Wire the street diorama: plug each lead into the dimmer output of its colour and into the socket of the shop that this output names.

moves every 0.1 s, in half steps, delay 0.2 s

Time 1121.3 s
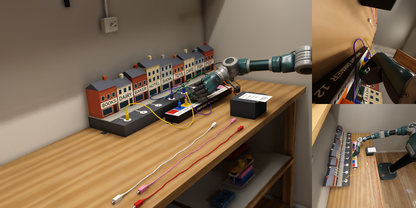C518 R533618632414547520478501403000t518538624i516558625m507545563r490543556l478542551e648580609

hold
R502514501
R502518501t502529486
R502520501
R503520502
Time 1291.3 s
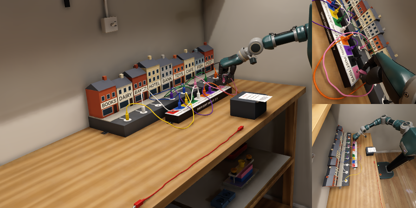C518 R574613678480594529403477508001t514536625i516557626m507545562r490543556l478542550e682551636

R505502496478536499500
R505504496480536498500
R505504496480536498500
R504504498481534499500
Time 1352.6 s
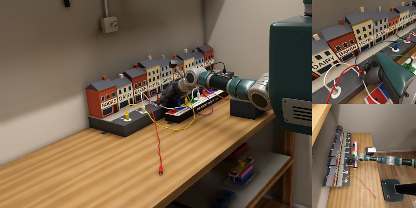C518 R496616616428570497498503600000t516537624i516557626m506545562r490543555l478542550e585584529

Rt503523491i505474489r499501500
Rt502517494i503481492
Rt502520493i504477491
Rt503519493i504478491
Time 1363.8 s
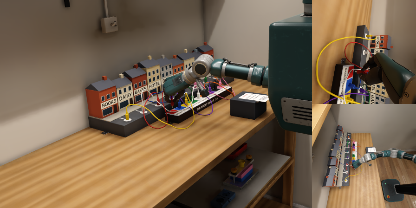C518 R509609600489573568402503481000t516537624i516557625m507545562r490543555l478543550e610578537

hold
R501498496t502513496
R501498496
hold
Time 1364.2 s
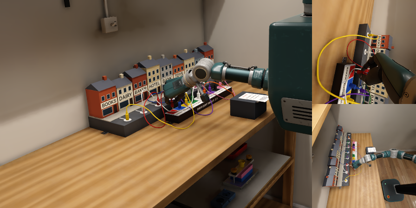C518 R509611600489571570402503481000t515536624i516557625m507545562r490543555l478543550e611579536

hold
R507502510498500503500
R512508521498500506500
R511514513
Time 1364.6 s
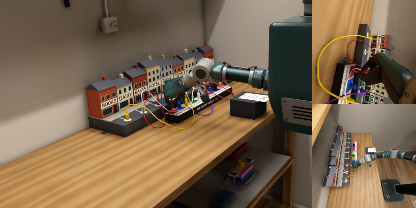C518 R509611600488571570402503480000t516536624i516557625m507545562r490543555l478543550e611579536

R506520492499500502500
R503514472
R504504464
R505500459
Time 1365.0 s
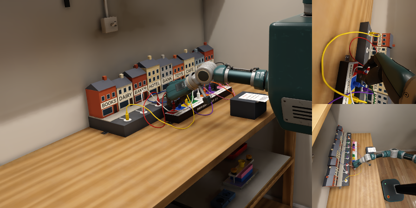C518 R511615602487571569402500481000t515536624i516557625m507545562r490543555l478543550e612580535

R505498462
R501494478
R498490499
R497488518
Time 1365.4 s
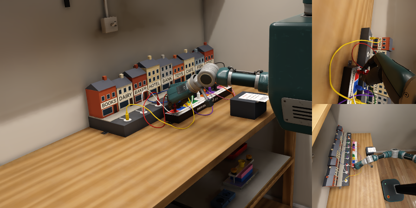C518 R512615595487571569402500481000t515536624i516557625m507545562r490543555l478543550e616582534

R496486526
R491484523
R485484511
R488490503
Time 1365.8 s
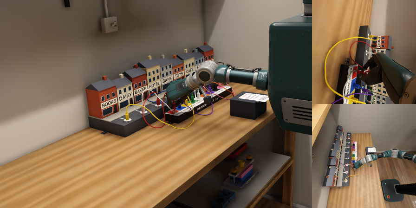C518 R511613599487571569402500481000t516536624i516557625m507545562r490543555l478543550e614580535

R496494499
hold
hold
hold
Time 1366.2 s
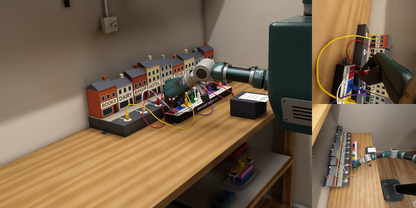C518 R509611600487571569402500481000t516536624i516557625m507545562r490543555l478543550e611580536

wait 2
R512504504502500504500
R520512507503500510500
R514518501
R498518486
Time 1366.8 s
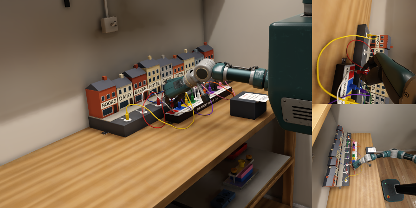C518 R510611600486571569402500481000t516536624i516557625m507545562r490543555l478543550e612580535

R483510473502500501500
R479502465
R484498471
R492494484
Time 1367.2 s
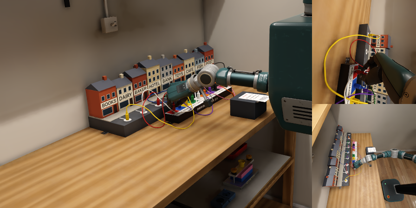C518 R510615599483570570402496481000t515536624i516557625m507545562r490543555l478543550e614582534

R505488504
R513484517
R511482523
R503484517
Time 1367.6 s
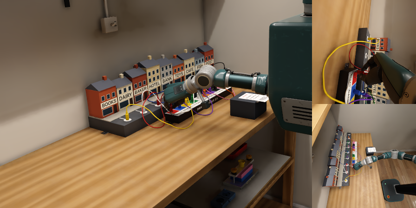C518 R508614596483570570402496481000t516536624i516557625m507545562r490543555l478543550e613583533

R497488508
hold
hold
hold
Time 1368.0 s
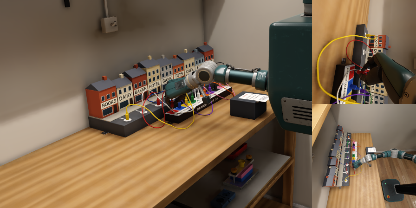C518 R509611600483570570402496481000t516536624i516557625m507545562r490543555l478543550e613581535

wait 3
R503500500500492500500
R504502501500482500500
R508502503500474500500
R508504506500468500500
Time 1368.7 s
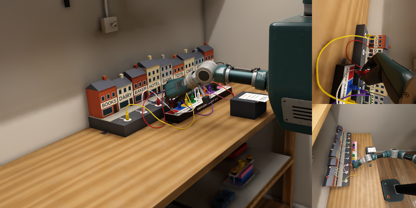C518 R509611600482570569402496479000t516536624i516557625m507545562r490543555l478543550e613580535

R508502506500466500500
R508504506501468498500
R503502502500472500500
R501506498500478500500
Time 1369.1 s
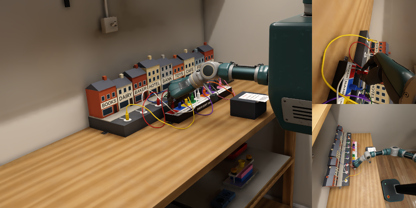C518 R510612602468570564409496459000t516536624i516557625m507545562r490543555l478543550e615575538

R501510498
R501512498
R501512498
R503510500500500500500
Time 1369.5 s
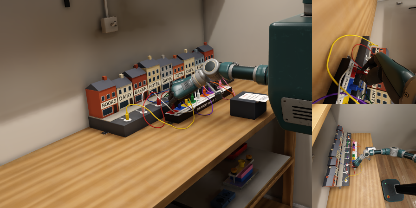C518 R510614602459570559416497446000t516536624i516557625m507545562r490543555l478543550e613576538

R503508500
Rt501517494i503483493
Rt502520493i504480492
Rt502523491i504477490
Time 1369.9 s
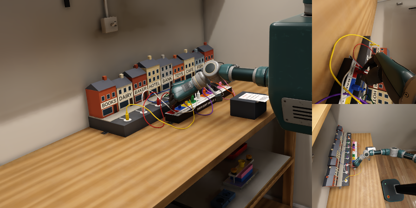C518 R510616602458570559416496445000t516536624i516557625m507545562r490543555l478543550e612577537

Rt502526489i503474488
Rt503528487i501471485
Rt504529486i503470484
hold
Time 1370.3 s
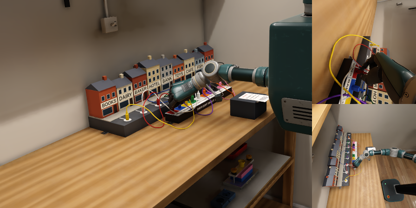C518 R510616602458570558417496445000t515537624i519558626m507545562r490543555l478543550e612577537

hold
R507506500508500496500
R509512501515500493500
R509516501514502495500
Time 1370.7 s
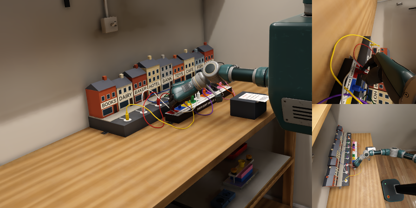C518 R510616602458570558417496445000t514537624i516558625m507545562r490543555l478543550e612577537

R509518504
R506518505
R506516505500500497500
hold
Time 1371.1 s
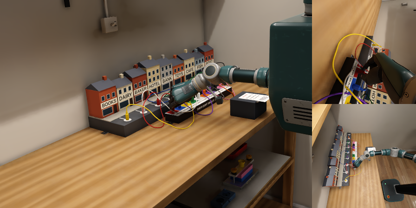C518 R511617602459566563416501445000t514538624i516559626m507545562r490543555l478543550e613577537

hold
R508516503506502499500t505530486i507466483
R510518503510502503500t505531484i507465481
R512520501513502507500
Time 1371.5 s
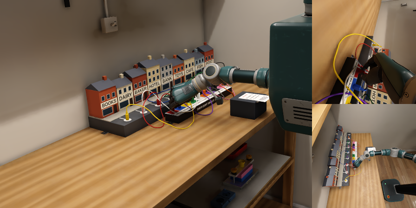C518 R511617602459566563417501445000t514539623i516559626m507545562r490543555l478543550e613577537

R512520504510500507500t505531484
R508518506496500495500
R505514511485500484500
R504514508491502486500
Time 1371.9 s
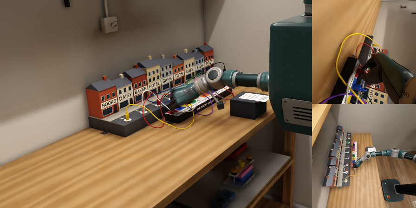C518 R511618602455559567417500445000t514540623i516560626m507545562r490543555l478543550e616580535

R509516504505502496500
hold
R509516504
hold
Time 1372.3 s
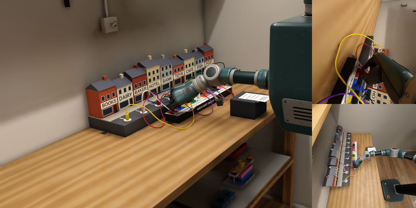C518 R511618602458564564417501445000t513540623i515560626m507545562r490543555l478543550e614578536

hold
R508518503
R509520501
hold
R509520501t506529485i507464481
R509522501
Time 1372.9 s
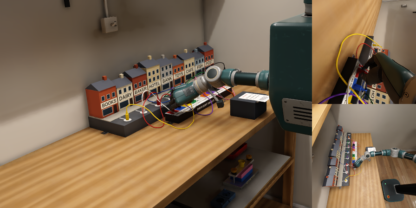C518 R511618602457563565417501445000t513540623i515561626m507545562r490543555l478543550e614579536

hold
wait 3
R508518503
R507510500
R506502499
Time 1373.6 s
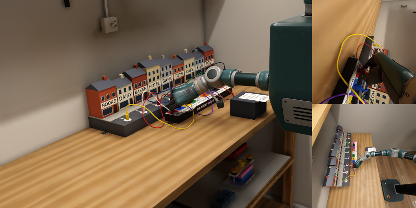C518 R511618602457562565416501445000t511541623i515561626m507545562r490543555l478543550e614579536

R506496499
R505492496
R505492496
R505494496503500500500
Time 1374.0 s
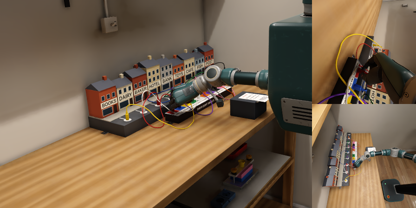C518 R511618602458563565416501445000t513540623i516561626m507545562r490543555l478543550e615579536

hold
hold
hold
hold
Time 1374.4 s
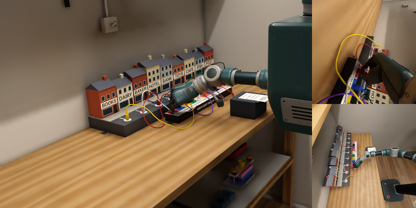C518 R511618602458563565417502445000t514540623i516560626m507545562r490543555l478543550e616578536

Rt505528486i506465482l500499501
Rt504519491i504474488m500500502r500499502
Rt502501498i501492496m500499507r500499504l501498505
Rt502488501i499505499m499499510r500498509l501499505
Rt501486501i498507499r500499505l501499504
Rt501487502i499507500m500500505
Rt500494501i499505500m500500502r500500502l500500502
